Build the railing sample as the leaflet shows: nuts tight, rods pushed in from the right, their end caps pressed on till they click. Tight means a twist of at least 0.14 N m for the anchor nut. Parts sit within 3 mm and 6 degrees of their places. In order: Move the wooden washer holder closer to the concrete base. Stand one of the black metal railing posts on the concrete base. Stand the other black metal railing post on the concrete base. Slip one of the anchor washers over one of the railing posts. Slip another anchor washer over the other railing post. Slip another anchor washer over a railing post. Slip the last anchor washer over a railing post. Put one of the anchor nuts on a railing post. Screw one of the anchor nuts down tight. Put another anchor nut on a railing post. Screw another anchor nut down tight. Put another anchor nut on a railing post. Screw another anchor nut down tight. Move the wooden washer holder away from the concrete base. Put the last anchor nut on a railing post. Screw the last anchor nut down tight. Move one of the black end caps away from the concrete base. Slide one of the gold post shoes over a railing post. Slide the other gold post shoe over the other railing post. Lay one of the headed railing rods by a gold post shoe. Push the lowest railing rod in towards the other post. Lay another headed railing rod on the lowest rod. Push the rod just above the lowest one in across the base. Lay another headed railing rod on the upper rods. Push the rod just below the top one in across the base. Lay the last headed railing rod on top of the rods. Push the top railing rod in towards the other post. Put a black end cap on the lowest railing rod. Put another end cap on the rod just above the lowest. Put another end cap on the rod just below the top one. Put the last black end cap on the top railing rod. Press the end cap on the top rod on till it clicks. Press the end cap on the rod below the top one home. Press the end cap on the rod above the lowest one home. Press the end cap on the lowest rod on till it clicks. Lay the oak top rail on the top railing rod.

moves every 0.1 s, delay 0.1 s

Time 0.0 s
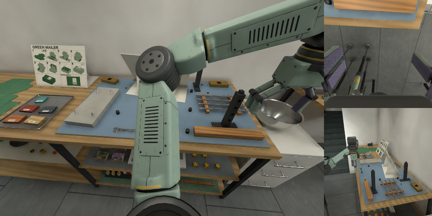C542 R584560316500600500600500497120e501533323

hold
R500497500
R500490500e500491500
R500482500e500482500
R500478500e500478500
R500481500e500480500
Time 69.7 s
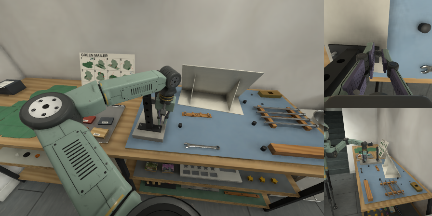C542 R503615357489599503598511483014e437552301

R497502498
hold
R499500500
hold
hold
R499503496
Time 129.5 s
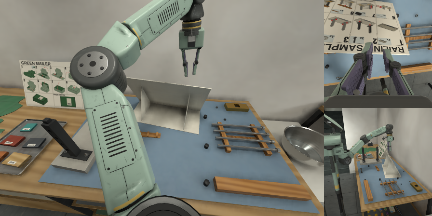C542 R532554373512599498598488484020e469531314

R481502513500486500500
R477502516500483500500
R476502517500481499500
R476502517500481499500
R476503517499482500500
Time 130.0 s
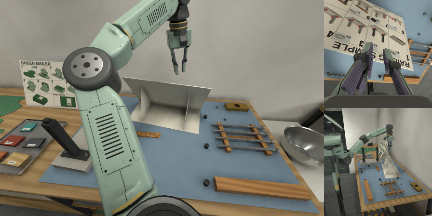C542 R522555380513599501599487511020e466531312

R477503517499481500500
R480503515500481500500
R480504514500481500500
R481504514500482500500
R481504514500482500500
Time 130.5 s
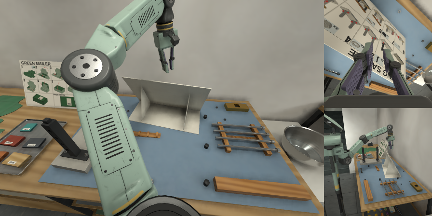C542 R509557389512599504587487548020e464532312

R482504513500481500500
R481505513499481500500
R482505512499482500500
R482506511500482500500
R481506510500481500500
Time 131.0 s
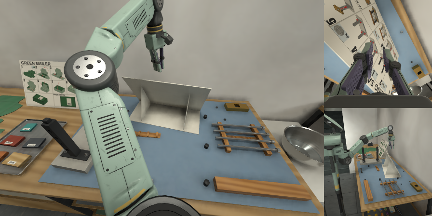C542 R499559396511599507565488575020e465533313

R480506509499481500500
R481506509499482500500
R482506510499482500500
R482506509500481500500
R481506508500481500500
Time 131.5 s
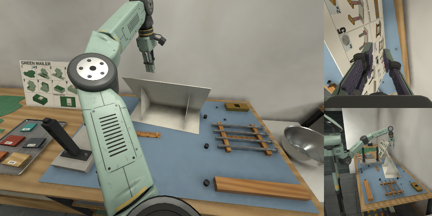C542 R489563401508599509534489593020e465534314

R480507507499482500500
R481508507499481500500
R482508506499482500500
R482507506500482500500
R482507506500481500500
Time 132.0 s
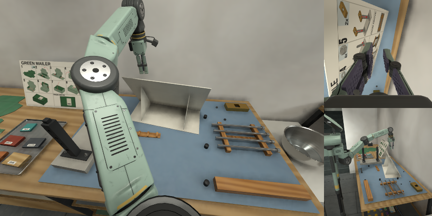C542 R478567405505599509499491600020e464536315

R482508505499481500500
R482508505499481500500
R482508504500481501500
R482509504500481501500
R483509504499482500500
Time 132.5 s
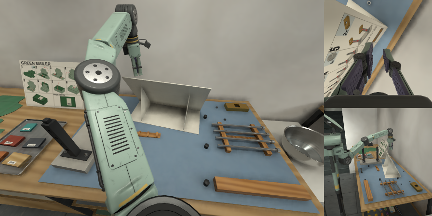C542 R468571408502600510464491593020e464538316

R484509504499482500500
R485509503500482500500
R484508502500482500500
R483509502500481500500
R485509502500481500500
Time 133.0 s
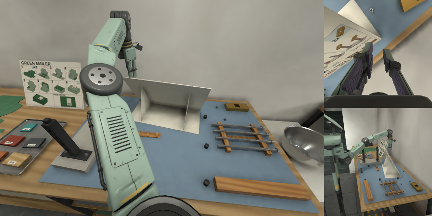C542 R459576409499600509434493575020e464541318

R485509501500481501500
R486509501500482501500
R486509501500482500500
R486510501500482500500
R487510501500481500500
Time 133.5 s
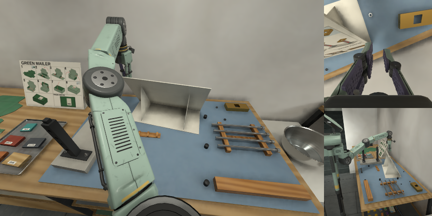C542 R451581410496600507412493547020e464544319

R488510501500481500500
R488509500500482501500
R488510500500482501500
R489510500500481500500
R490510500501481500500
